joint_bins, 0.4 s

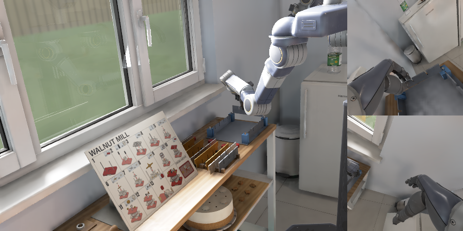R joints 74 84 -49 101 77 -96 19, 460 -374 422, 0 0 -100, 100 0 0, 96, tips 15 -12 123, 21 106 124, 4 106 125, -13 107 122, -28 104 102. L joints -17 41 -11 56 41 -69 -53, 544 -107 98, 2 -12 -99, -27 96 -12, 0, tips 14 -39 124, 24 -52 125, 6 -54 125, -10 -43 56, -22 -42 51. Torso joints 616. Base. Camera -590 1290 706, 74 -59 -33, -65 -75 -10

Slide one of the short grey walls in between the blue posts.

128 128 128 128 128 128 128 255 128 128 128 128 128 128 128 128 128 128 128 128 128 128 128 128 128 128 129 128 127 129 0 129 128 127 128 128 128 128 128 128 128 128 128 128 128 128 128 128 128 128
